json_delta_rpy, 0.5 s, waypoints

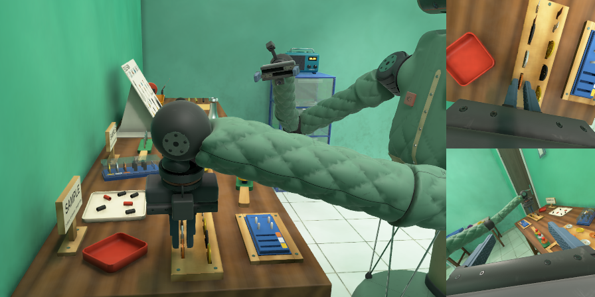R 596 -91 260, 38 92 -7, 90 -39 -19, 110. L 924 523 44, -2 -24 -97, -100 4 1, 13. Base. Camera 962 1151 383, -16 -95 -27, -99 16 2

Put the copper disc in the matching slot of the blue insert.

{"right": {"position": {"x": 0.6, "y": -0.9, "z": -0.4}, "rotation": {"roll": 0.1, "pitch": -0.1, "yaw": 0.0}}, "left": {"position": {"x": -0.7, "y": -1.9, "z": -5.3}, "rotation": {"roll": -0.9, "pitch": -0.2, "yaw": 0.2}, "grip": 0.00}, "base": {"forward": -0.5, "left": -0.3, "turn_left": 0.0}}
